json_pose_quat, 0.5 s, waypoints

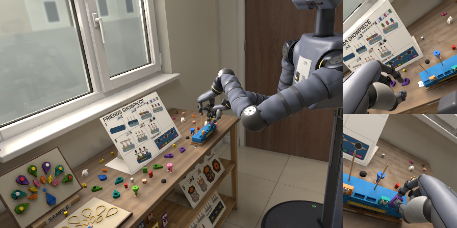R 476 -274 812, 24 0 -97, 72 -67 18, 0, tips 17 53 119, 21 70 126, 6 36 72, -9 33 68, -20 34 62. L 517 -110 937, 0 0 -100, -93 38 0, 0, tips 16 -45 122, 21 -77 126, 5 -36 72, -9 -33 68, -19 -33 63. Base. Camera 577 1147 1443, 9 -93 -36, -99 -5 -10
{"right": {"position": [0.476, -0.274, 0.812], "rotation": [0.051, 0.907, 0.404, 0.111], "gripper": 0.000, "thumb": [0.017, 0.053, 0.119], "index": [0.021, 0.070, 0.126], "middle": [0.006, 0.036, 0.072], "ring": [-0.009, 0.033, 0.068], "little": [-0.020, 0.034, 0.062]}, "left": {"position": [0.517, -0.110, 0.937], "rotation": [0.002, -0.557, 0.830, -0.001], "gripper": 0.000, "thumb": [0.016, -0.045, 0.122], "index": [0.021, -0.077, 0.126], "middle": [0.005, -0.036, 0.072], "ring": [-0.009, -0.033, 0.068], "little": [-0.019, -0.033, 0.063]}, "base": [0.000, 0.000, 0.000]}

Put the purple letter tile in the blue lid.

{"right": {"position": [0.476, -0.274, 0.805], "rotation": [0.078, 0.906, 0.402, 0.110], "thumb": [0.018, 0.061, 0.115], "index": [0.020, 0.061, 0.124], "middle": [0.006, 0.036, 0.073], "ring": [-0.010, 0.033, 0.067], "little": [-0.019, 0.035, 0.062]}, "left": {"thumb": [0.017, -0.045, 0.122], "index": [0.021, -0.077, 0.125], "middle": [0.005, -0.036, 0.073], "ring": [-0.009, -0.033, 0.067]}}
